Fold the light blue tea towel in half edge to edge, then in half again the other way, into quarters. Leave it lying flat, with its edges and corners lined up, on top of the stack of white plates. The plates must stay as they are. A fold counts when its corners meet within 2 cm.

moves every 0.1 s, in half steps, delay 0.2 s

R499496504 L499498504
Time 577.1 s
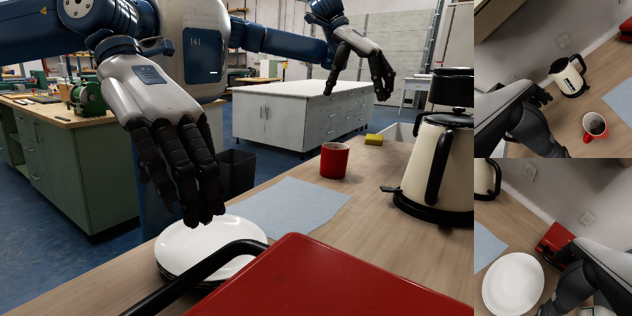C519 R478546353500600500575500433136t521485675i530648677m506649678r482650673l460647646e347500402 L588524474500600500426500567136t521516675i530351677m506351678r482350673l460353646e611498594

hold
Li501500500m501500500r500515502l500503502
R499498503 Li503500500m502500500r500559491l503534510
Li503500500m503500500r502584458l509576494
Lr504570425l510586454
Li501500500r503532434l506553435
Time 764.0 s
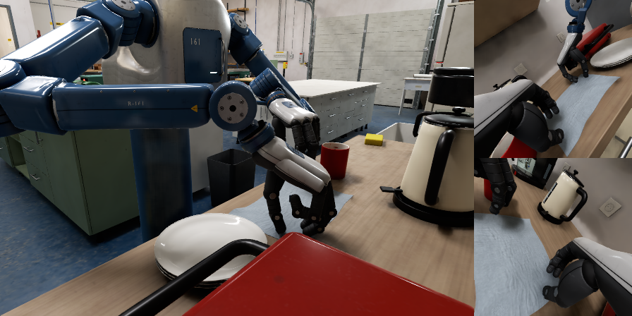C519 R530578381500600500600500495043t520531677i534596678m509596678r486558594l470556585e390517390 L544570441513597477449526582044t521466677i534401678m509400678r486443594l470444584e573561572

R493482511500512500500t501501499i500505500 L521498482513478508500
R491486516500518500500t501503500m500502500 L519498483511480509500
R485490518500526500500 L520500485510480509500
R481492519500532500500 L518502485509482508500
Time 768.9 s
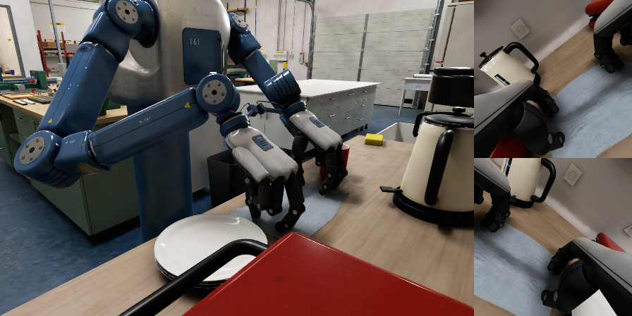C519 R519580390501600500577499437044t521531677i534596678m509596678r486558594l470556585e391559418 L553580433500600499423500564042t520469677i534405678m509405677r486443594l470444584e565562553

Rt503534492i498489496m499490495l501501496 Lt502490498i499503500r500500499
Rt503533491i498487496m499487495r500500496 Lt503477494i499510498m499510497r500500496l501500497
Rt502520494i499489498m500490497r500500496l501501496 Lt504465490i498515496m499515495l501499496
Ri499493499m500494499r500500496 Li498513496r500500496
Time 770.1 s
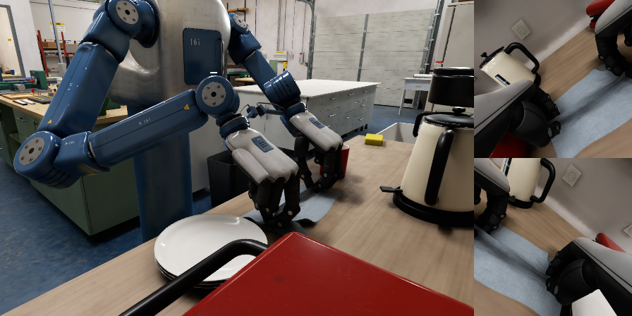C519 R520581390502600499577498436003t522556674i533581676m509580676r486559580l469559573e390559418 L554581432501600498423502564004t522446674i533421676m508421676r486442582l470442575e565562553

Rt500494502i500502501m500502501r500500503l501499502 L498512505t499505502m500498501r499500503l501501503
Rm500502501r500499504l501498504 Lt499506502r500501504l501502504
R498510505t500494502i500503501l501499502 Lr500501505l501502504
R498500505t500489503i501507502m500507502r500498504l501499502 Li500498501r500501504l501501503
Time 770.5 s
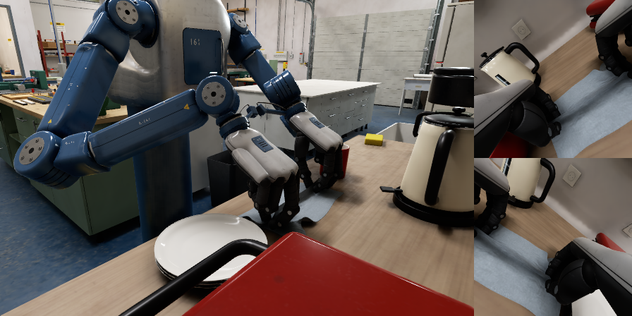C519 R520581390502600499577498436005t522555674i533581676m508581676r486559582l469558574e390559418 L554581433501600498423502564004t522446674i533421676m508421676r486441584l469442576e565562553

R498490505t499483503i501514502m501514502r500497505l500500504 Lt499507502r500501504l500501503
R499480504t499482501i501516501m500517501r500499509l500499505 L498512505
R501474502t500487500m500512500r500500507l500500505 Lr500500502l500500502
R501470502t500494500 Lr500500502
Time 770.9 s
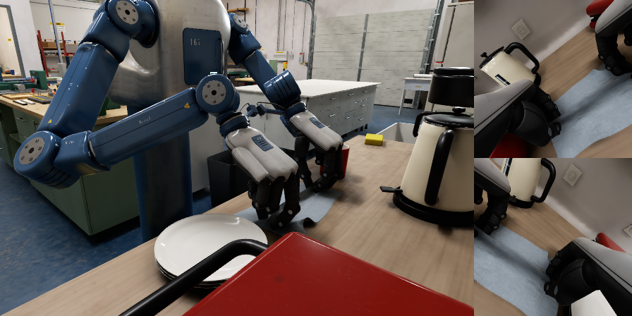C519 R519579390501600499577499437033t521539677i534594678m509594678r486556589l469557580e391559417 L554581432501600498423502564004t522446675i533421677m508420676r486443590l469444581e565562553

R501474502t500498500l500500502 Ll501500501
R499484503 Lm501499501l501500501
Rl501499501 Lr500500501
Rl501499501
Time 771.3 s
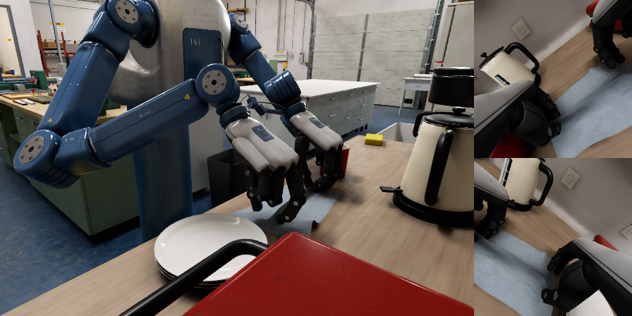C519 R519575390501600499577499437045t521533677i534599678m509600678r486557593l469557583e392557416 L554581433501600498423502564005t522447675i533421677m508420676r486443591l470444582e565562553

Rl501499501 Lm500499501
Li501498501
R503498503t500498500i500503500m500502500
R506500506500494500500t500495500i500505500m500505500
R510500509499488498500
R510502509499486498500
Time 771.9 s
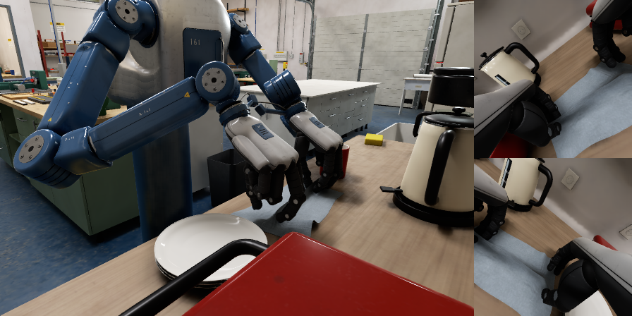C519 R520575391501600500578499438049t521532677i534602678m509602678r486557594l470556584e392557416 L554581433501600498423502564005t522447675i533421677m509421677r486443592l470444583e565562553

R509504508500488500500
R506508506500492500500
R504510505
R501514504500498500500
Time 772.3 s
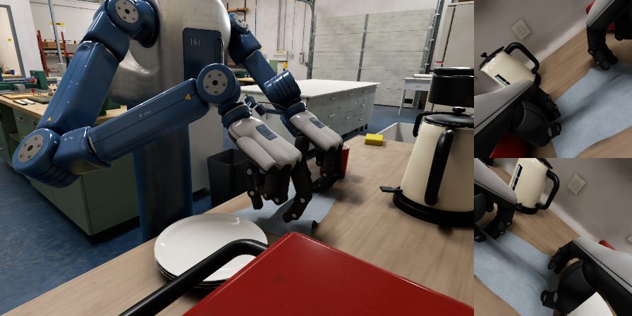C519 R522576392501600499583499445054t521529677i534604678m509604678r486557594l470556584e392557415 L554581433501600498423502564005t522447675i533421677m509421677r486443592l470444583e565562553

R501516502
R499522503
R499522504
hold
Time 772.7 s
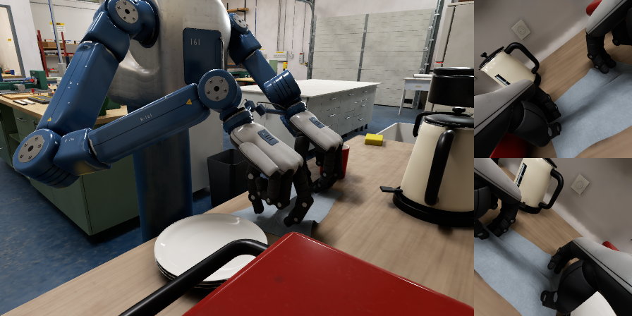C519 R522579392501600499584499446054t521529677i534604678m509604678r486557594l470556584e391558416 L554581433501600498423502564005t522447675i533421677m509421677r486443592l470444583e565562553

R501508502
R501508502499500498500
hold
hold
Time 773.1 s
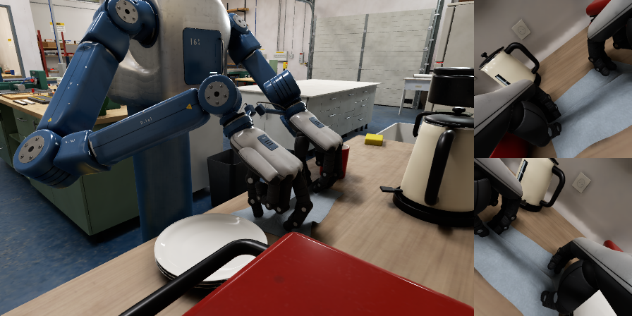C519 R522580392501600500584499446054t521528676i534604678m509604678r486557594l470556584e391558416 L554581433501600498423502564005t522448675i533421677m509420677r486443592l470444583e565562553

Rt501503500i500498500m500498500 Lt500501500i500500501m500501500
Rt501507500i500494500m500494500 Lt501491498i499505499m499506498r500500498l500500498
Rt501510500i500491500m500491500 Lt502480493i498510496m499511495r500500496l501500496
Rt501500500i500489500m500489500 Lt502474490i498513495m499513494r500500496l501499496
Rt501503500i499499500m500499500 Li498513495r500500496l501499496
Rt502516497i499494498m500495498r500501497l500500498 Lr500499496l501499497
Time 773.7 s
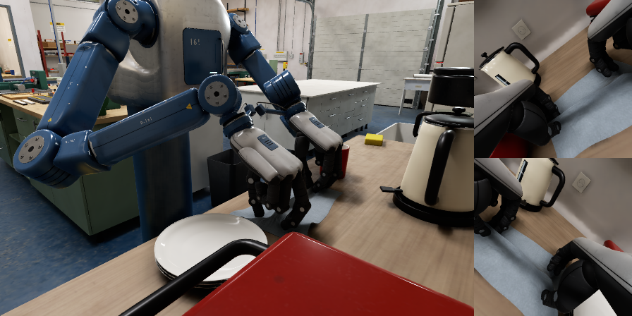C519 R522580392501600500584499446042t521532677i534595678m509595678r486557594l470556584e391558416 L553581433501600498423502564000t522444674i533423676m508423676r486443588l470444579e565562553

Rt503529494i498490497m500491496r500500496l501500496 Lt502475490m499512494r500499496l500499497
Rt503533491i498486496m500487495r500500496l501501496 Lm499513494r500499496l500499497
Rt502523493i499489497m500489496r500500496l501501496 Li497513495r499499496l500499497
Rt501512496i499491498m500492498r500500496l501501496 Ll500499497
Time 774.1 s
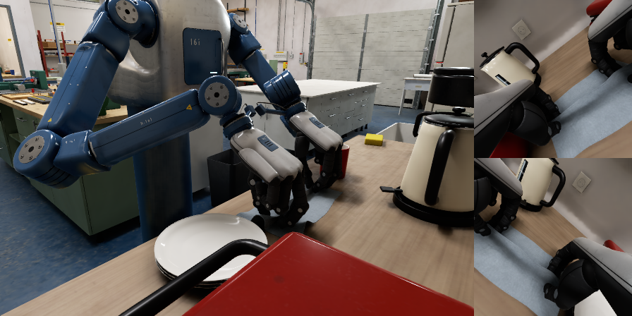C519 R522581392501600499584499446003t523560670i532583675m509584673r486557589l470556580e391558417 L554581433501600498423502564000t522444674i533424677m508424676r486442583l470442575e565562553

Rt500506498i500494499m499494499r500501496 Lr499498498l500499498
Rt500505499i500494499m499496500r500501496l500501497 Lr500498498
Rt499501501i500496500m500497501r500501496l500501497
Rt499496503i500498501m500500502r499501496l500501497 Lr500498499
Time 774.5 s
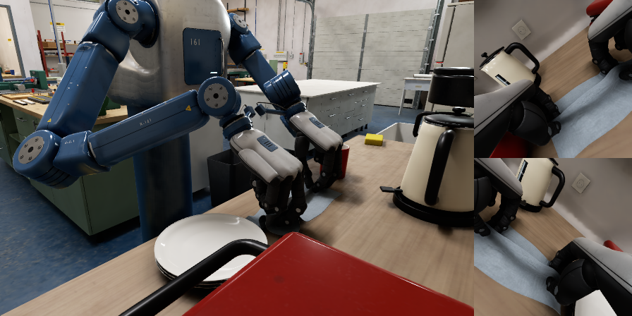C519 R522581392502600499584498446000t524561670i533582675m508582674r486558585l470557577e391558417 L554581433501600498423502564000t522445675i533424677m508424676r486440580l469441573e565562553

Rt498493503i500499501r499501496l500501497
Rt498493503m500501501r499501497 Li497514495
Rt499494502r500502499l500501499
Ri501501501m501502502r500502501l500500501 Lt502474490
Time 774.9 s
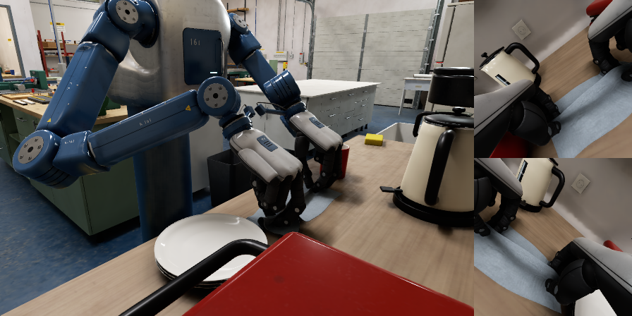C519 R522581392502600499584498446004t522555674i533581677m508581676r486559580l469559573e390558417 L554581433501600498423502564000t522445675i533424677m508424676r486439580l469441572e565562553

Rt499494502r500501503l501499503 Lm499513494
Rt499494502r500499504l501498504
Rt499494502r500498505l501498504 Lt503473489
Rr500499504l501499504 Lm500514493
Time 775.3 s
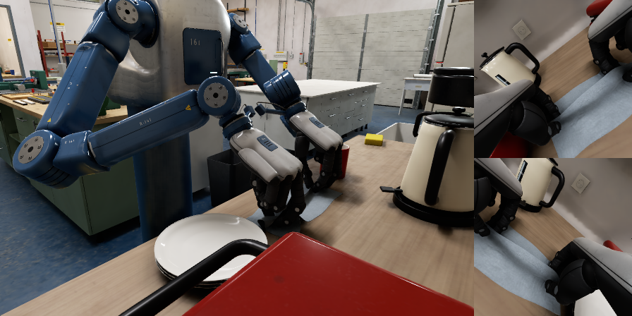C519 R522581392502600499584498445007t522553674i534581677m509582677r486559584l469557576e391558417 L554581433501600498423502564000t522445675i533424677m507424677r486439580l469441572e565562553

Rr500499504l501499504
Rr500499503
Rr500499503l500500503
Rt500503499i499497499m500497499r500500501l500500501 Li497514494
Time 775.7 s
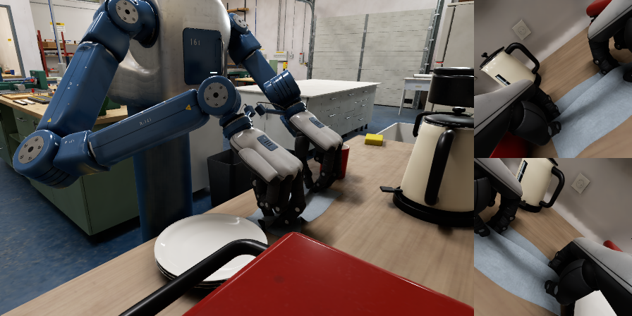C519 R522581392502600499584498446008t522553675i534581677m509582677r486558589l470556580e391558417 L554581433501600498423502564000t522445675i533424677m509424677r486439580l469441572e565562553

Rt501514496i498492498m499492497r500501498l500501498
Rt503524491i497487495m499487494r500500496l501501497
Rt503523491i498487495m499489495r500500496l501501497
Rt503522491r500501496l501501497
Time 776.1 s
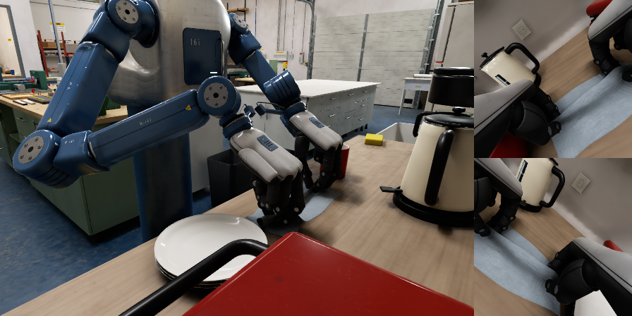C519 R522581392502600499584498446000t522558673i532578676m509578675r486558587l470557579e391558417 L554581433501600498423502564000t522445675i533424677m509424677r486439580l469441572e565562553

Rm499490496r499501496l500501497
Ri498488496r499501496l500501497
Rm499489495r499501496l500501497
Rt502522491i497487495l500501497
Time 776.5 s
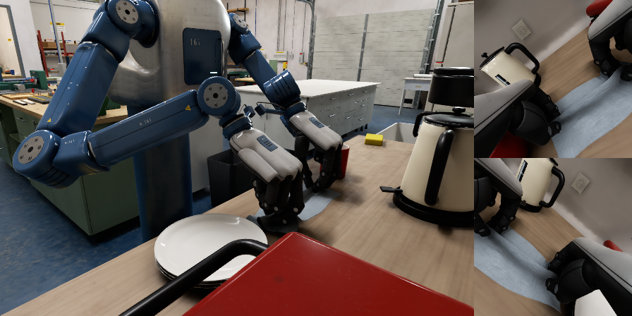C519 R522581392502600499584498445000t522558673i533578677m508577676r486559582l469558575e391558417 L554581433501600498423502564000t522445675i533424677m509424677r486439580l469441572e565562553

Ri497487495r500502498
R499504503 L498510505
R496492501497502497500t503523491r500502499 L499496504499502496500
R496480501494506494500 L499476504495502491500
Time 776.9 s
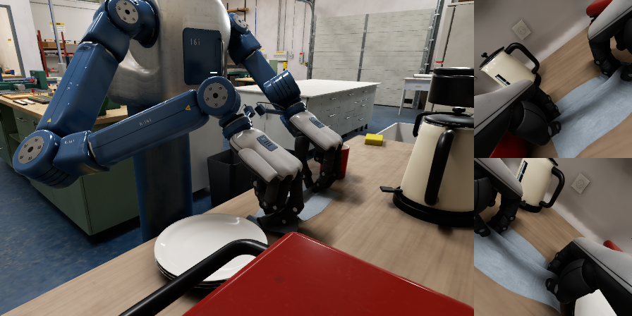C519 R522581392502600499584498445000t522558674i533578677m508577675r486560580l469559573e391558417 L553581433501600498423502564000t522445675i533424677m509424677r486439580l469441572e565562553

R496468501492508488500 L501458504492502488500
R499464503488506485500i497486495m500489496 L501450504489504487500
R498466501488506483500 L503458503486504484500e518486509
R500470500485506482500t501522491i497485495 L504464501483504482500
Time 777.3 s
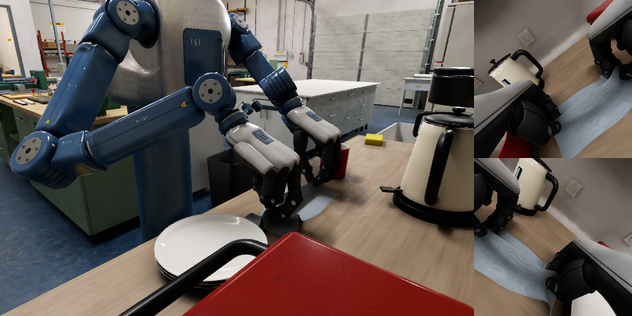C519 R522576391510599493581488442000t523560673i533579677m508576675r486561579l469559572e387559419 L554574432509599492425512565000t522445675i533424677m509425677r486439580l469441572e567561554

R501474497485504480500 L506468498483504481500
R503474497481504477500t501524490i497485494m500489494 L508468497480504479500
R504474494479504476500i497485494m500489495 L508470497477504476500
R505476496478504474500 L509472497476504474500
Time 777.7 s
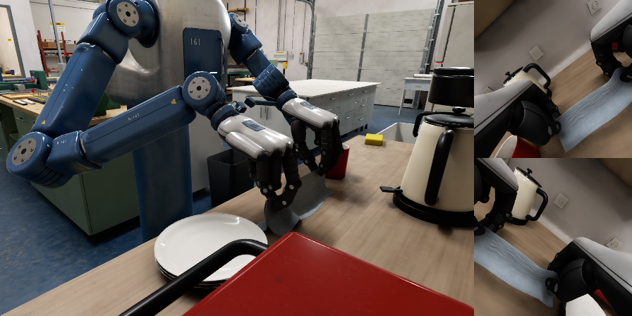C519 R523569390526595480575467442000t524559674i533578678m509575676r486561579l469559572e381561424 L556566431525594477431533564000t522445675i533424677m509425677r486439580l469441572e570559557

R507478496478504472500t501524490i497484494 L509476497474504475500e513498525
R506480494475504471500 L511480496474502475500e514498527
R508482493475504471500t501525490 L511484494474502473500
R510484492475502471500 L511486494474504473500
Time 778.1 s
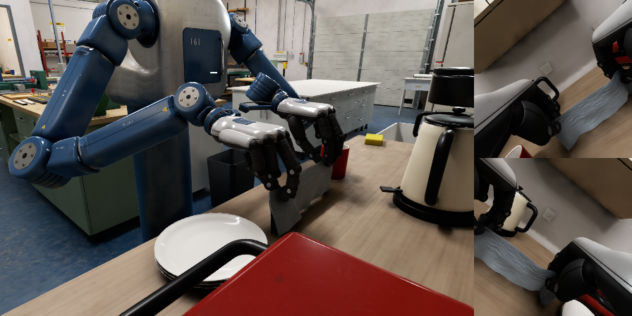C519 R526564388541585467566447446000t524559674i533578678m509575676r486561579l469559572e376567434 L559561429539585463439553559000t522445675i533424677m509425677r486439580l469441572e572559563

R510488492475502471500m499488494 L513490494472504474500
R510490492475502471500i497483494 L513492494473504476500
R505494496483502481500t501526489 L508496497481502483500e503500516
hold
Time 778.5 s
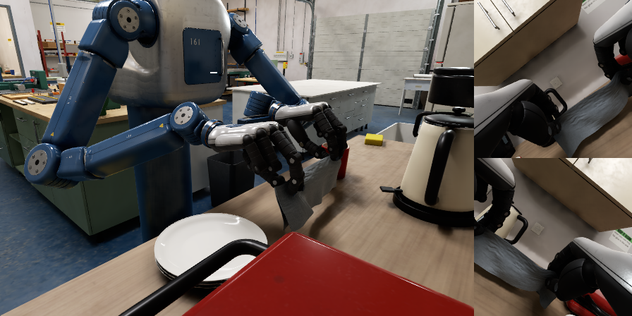C519 R529560385558566452551425457000t524559675i534577678m510575677r486561579l469559572e374576450 L562557425553566447454575547000t522445675i533424677m509425677r486439580l469441572e573560569

R500498500497500497500m498487493
hold
hold
hold
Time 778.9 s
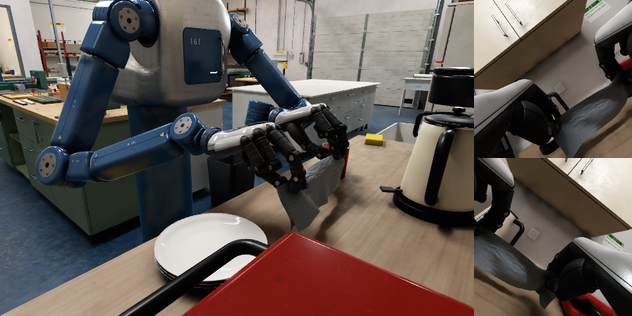C519 R529560384559564451549423459000t524558675i534577678m509574676r486561579l469559572e375578454 L562557425554564446455577546000t522445675i533424677m509425677r486439580l469441572e573560569

Rm499488494
hold
hold
hold
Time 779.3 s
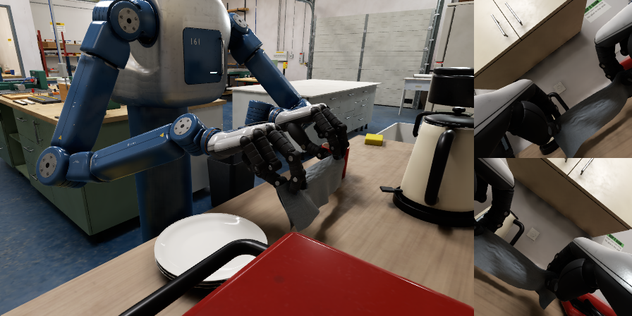C519 R529560384559564451549423459000t524558675i534577678m509574677r486561579l469559572e375578455 L562557425554564446455577546000t522445675i533424677m509425677r486439580l469441572e573560569

hold
hold
Ri496483493
hold
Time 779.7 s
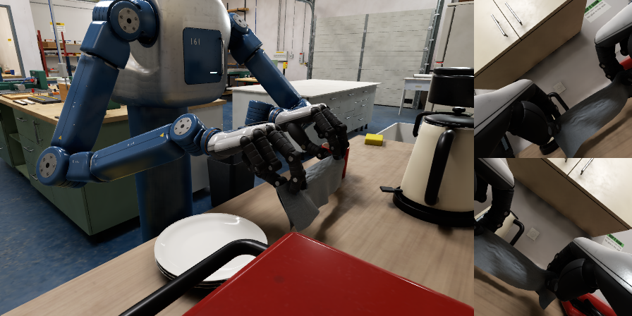C519 R529560384559564451549423459000t524558675i534577678m509574677r486561579l469559572e375578455 L562557425554564446455577546000t522445675i533424677m509425677r486439580l469441572e573560569

hold
hold
hold
hold
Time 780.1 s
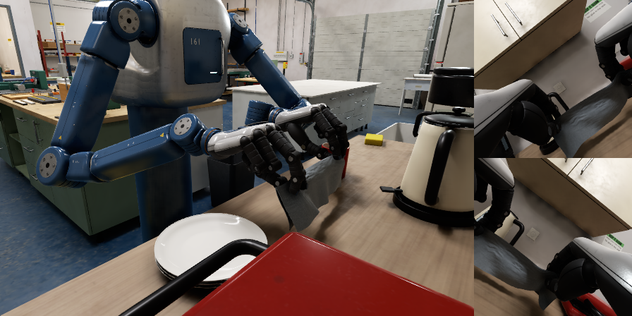C519 R529560384559564451549423459000t525558675i535577678m509573676r486561579l469559572e375578455 L562557425554564446455577546000t522445675i533424677m509425677r486439580l469441572e573560569

hold
R491514511492500490500 L492520513490500491500
R480532522485500482500 L481542524484500484500
R472544531486500484500 L471552531484500484500
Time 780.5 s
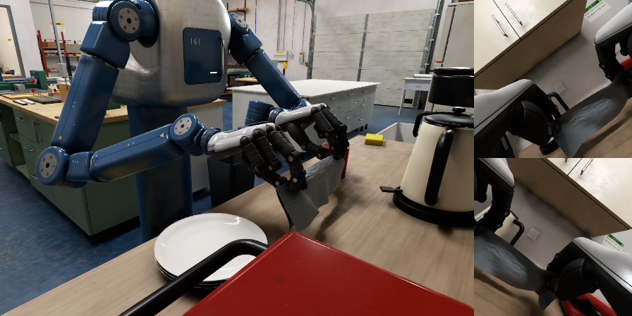C519 R528562385562560449546420461000t525558675i535577678m509573676r486561579l469559572e375579458 L561560426557560443458580543000t522445675i533424677m509425677r486439580l469441572e572561571

R472538531490502491500 L472544531490500491500e483520523
R473538526 L472542529e488514519
R473536526500500500500t501527489 L472538529e488514519
R470530529 L469534532503500501500e486514520
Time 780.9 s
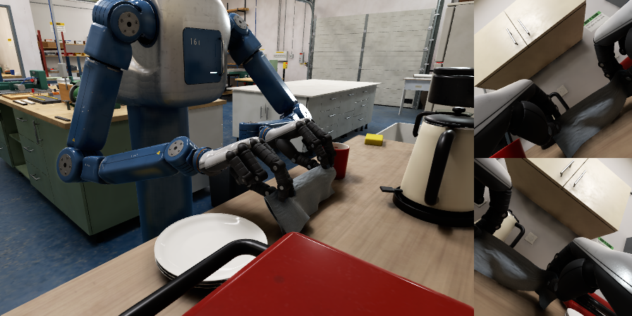C519 R522570391565553445541415466000t525558675i535577678m509573676r486561579l469559572e374585482 L555569432560553440463585538000t522445675i533424677m509425677r486439580l469441572e568566577

R469526532503500503500 L467530533504500505500e486514520
R467524534504500507500t500527488 L466526535510500509500e485514518
R469520532507500508500 L467520533512500511500e486512513
R479512520 L480510522509500508500e492506507
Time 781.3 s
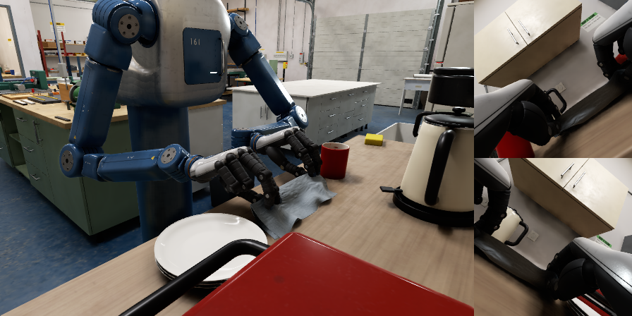C519 R515576397563557447544418464000t525559675i535577678m509574677r486561579l469559572e368583490 L548576439557558442459581542000t522445675i533424677m509425677r486439580l469441572e565569581

L492502509
hold
hold
hold
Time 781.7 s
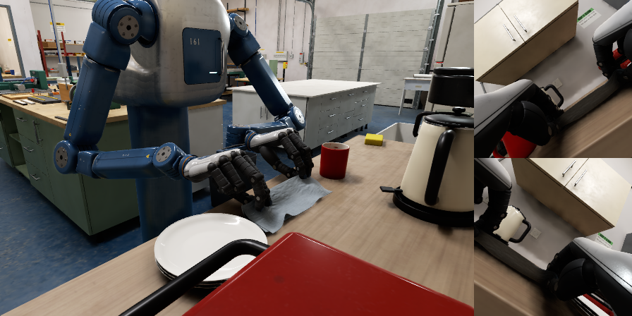C519 R514577398562558448545419462000t525559675i535577678m509574677r486561579l469559572e364582491 L546577440556561444457579544000t522445675i533424677m509425677r486439580l469441572e563570582

hold
hold
Lt502474490i497513495m499512494
Lt501488495i499503498m500502497r500501502l501502503
Lt499506500i500490500m500489500r500502506l501503508
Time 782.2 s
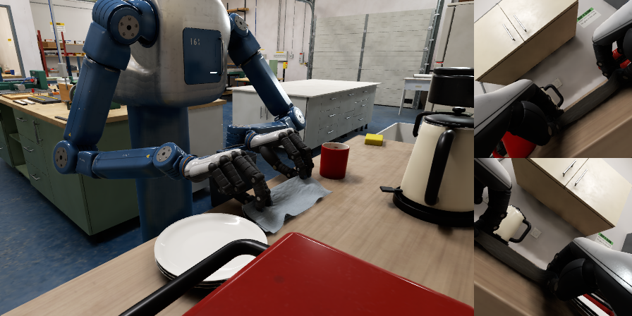C519 R514577398562558448545419462000t525559675i535577678m509574677r486561579l469559572e364582491 L546577440556561444457579544000t522445675i533424677m508425677r486439580l469441572e563570582

Lt499515502i501484501m500482502r500503508
Lt499518502i501483501m500482502
Lt499511502i501491501m500491501l500500502
Li500498500m500498500r500500503l500500502
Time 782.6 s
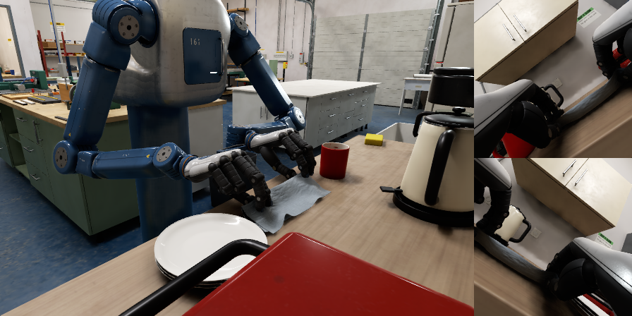C519 R514577398562558448545419462000t525559675i535577678m509573677r486561579l469559572e364582491 L546577440556561444457579544030t521458676i534407678m509406678r486442588l469444580e564570582

Lm500501500l500500502
L492498509t500503500r500500503l501500502
L474498528r500500503l501500502
L461496539l501500502e486510515
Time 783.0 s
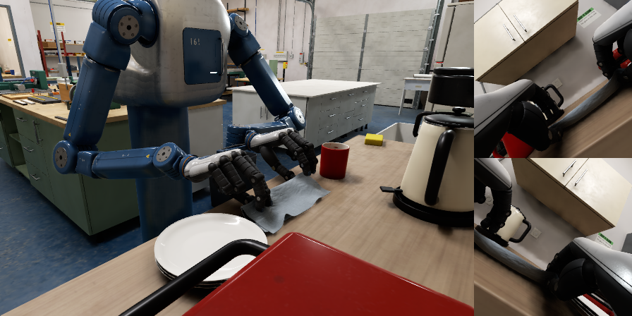C519 R514577398562558448545419462000t525559675i535577678m509573677r486561579l469559572e364582491 L546577441556561444457579544031t521459676i534407678m509406678r486442591l469444582e563570582

L463492534t500503501r500501502e489508510
L479482518503502503500e498502501
R501498502 L490464501512506511500t500499500e513492489
L497448491519510519500e526480476
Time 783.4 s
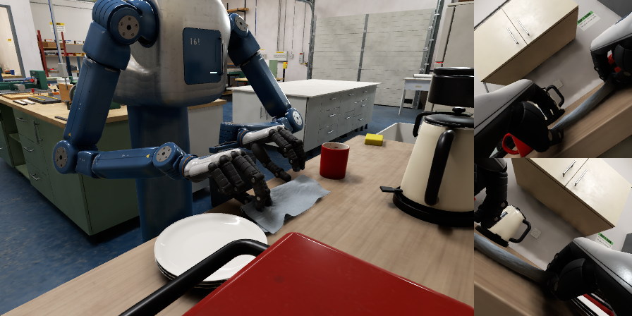C519 R514577398562558448545419462000t525559675i535577678m509573677r486561579l469559572e364582491 L539575447554563444456578546034t521462677i534407678m509407678r486443593l470444584e561572585

L497442486522514522500
L496446482524518521500
L497450478524520519500
L499456473523522517500
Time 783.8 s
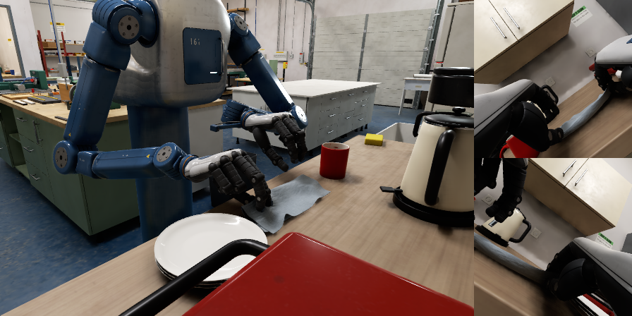C519 R514577398562558448545419462000t525559675i535577678m509573677r486561579l469559572e364582491 L538566444540577450452564560032t521460676i534407678m509407678r486443594l470444584e567567579

L503464467524524515500e548450454
L507466464524524515500e550444453
L509470459524524513500e543446453
L509478459521526512500e538446457
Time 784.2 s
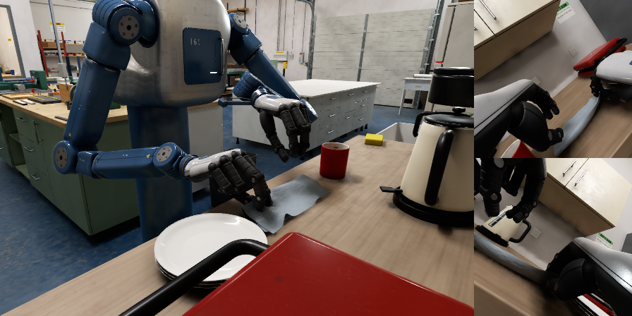C519 R514577398562558448545419462000t525559675i535577678m509573677r486561579l469559572e364582491 L537559437523589460457546578032t521460676i534407678m509407678r486443594l470444584e576558569

L508484457521526512500
L512488456522526509500
L513490453522528507500
L515492451520528508500
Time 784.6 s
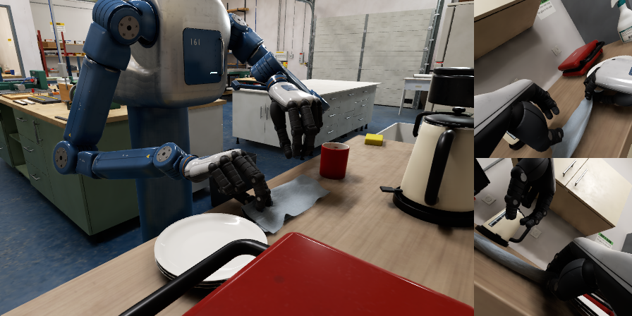C519 R514577398562558448545419462000t525559675i535577678m509573677r486561579l469559572e364582491 L538556428510596473471528591032t521460676i534407678m509407678r486443594l470444584e583546559

L514494449519528506500
L515496446518528504500
L517496445518530504500
L516496454516526503500
